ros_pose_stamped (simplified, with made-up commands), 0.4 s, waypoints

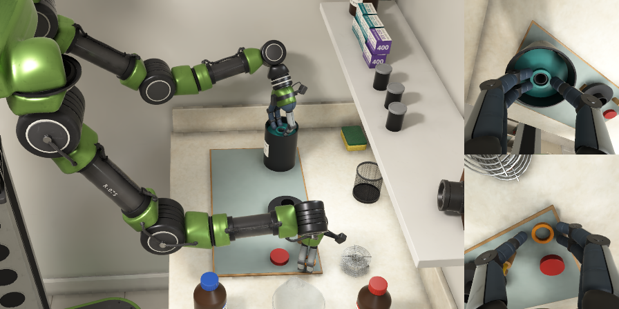R 649 -289 26, 0 0 -100, -62 -79 0, 46, tips 0 -32 146, 12 31 147, -12 31 146. L 726 116 145, 0 0 -100, 21 -98 0, 27, tips 0 22 145, 12 -22 146, -12 -21 146. Base. Camera 104 -1242 1304, 25 72 -65, 95 -32 1
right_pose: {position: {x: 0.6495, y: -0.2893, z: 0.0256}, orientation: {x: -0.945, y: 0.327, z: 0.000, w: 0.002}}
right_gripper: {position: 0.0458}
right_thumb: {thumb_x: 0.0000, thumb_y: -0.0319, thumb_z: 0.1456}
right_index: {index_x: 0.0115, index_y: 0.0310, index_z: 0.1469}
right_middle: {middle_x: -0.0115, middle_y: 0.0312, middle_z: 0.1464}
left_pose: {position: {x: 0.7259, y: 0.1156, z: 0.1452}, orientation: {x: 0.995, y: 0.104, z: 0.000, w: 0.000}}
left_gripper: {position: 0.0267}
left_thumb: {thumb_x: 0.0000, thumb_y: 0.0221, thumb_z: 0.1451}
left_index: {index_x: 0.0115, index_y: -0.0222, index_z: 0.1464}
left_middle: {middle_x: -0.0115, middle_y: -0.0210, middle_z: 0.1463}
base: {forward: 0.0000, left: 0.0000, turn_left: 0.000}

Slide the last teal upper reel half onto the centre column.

right_pose: {position: {x: 0.6492, y: -0.2897, z: 0.0229}, orientation: {x: -0.945, y: 0.328, z: 0.000, w: 0.000}}
right_gripper: {position: 0.0468}
right_thumb: {thumb_x: 0.0000, thumb_y: -0.0323, thumb_z: 0.1458}
right_index: {index_x: 0.0115, index_y: 0.0309, index_z: 0.1468}
right_middle: {middle_x: -0.0115, middle_y: 0.0312, middle_z: 0.1466}
left_pose: {position: {x: 0.7262, y: 0.1153, z: 0.1473}, orientation: {x: 0.995, y: 0.104, z: -0.001, w: 0.000}}
left_gripper: {position: 0.0320}
left_thumb: {thumb_x: 0.0000, thumb_y: 0.0246, thumb_z: 0.1452}
left_index: {index_x: 0.0115, index_y: -0.0242, index_z: 0.1464}
left_middle: {middle_x: -0.0115, middle_y: -0.0242, middle_z: 0.1464}
